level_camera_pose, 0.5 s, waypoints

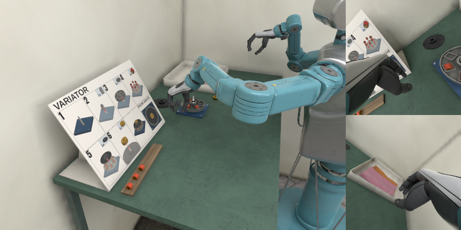R 429 361 1303, -29 94 19, -79 -35 51, 24, tips 15 27 124, 21 66 125, 4 66 125. L 21 484 879, 3 100 6, 97 -1 -24, 12, tips 15 -28 124, 16 -66 126, 6 -44 74. Base. Camera 565, 0 50 86, 100 0 0
R607590576471594519421465551024t500500500i500500500m500500500 L505621470503600506597499476012t500500500i500500500m500500500 B500500500

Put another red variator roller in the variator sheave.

Rm500499500 L495621446504598520595490529012
